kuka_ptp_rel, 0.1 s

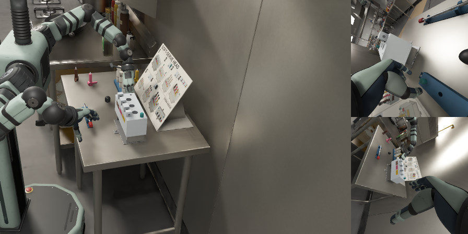R joints 126 102 95 111 84 -43 -137, 344 -382 1133, 33 16 -93, 31 91 27, 81, tips 13 -10 103, 18 89 104, 3 90 105, -11 90 102. L joints 112 56 49 103 30 -24 -128, 480 214 924, 19 1 -98, -3 100 1, 27, tips 12 -12 104, 13 -66 105, 6 -37 63, -8 -34 55. Torso joints 765. Base. Camera 501 -1496 1954, 11 82 -56, 99 -6 10

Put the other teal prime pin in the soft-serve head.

L: PTP_REL {A1 -0.60, A2 -0.25, A3 -0.05, A4 -0.31, A5 -0.60, A6 0.10, A7 -0.38}
L: GRIP(26.1)
L: SET_thumb({thumb_x -0.1, thumb_y -2.5, thumb_z 0.5})
L: SET_index({index_x -0.1, index_y 2.0, index_z 0.1})
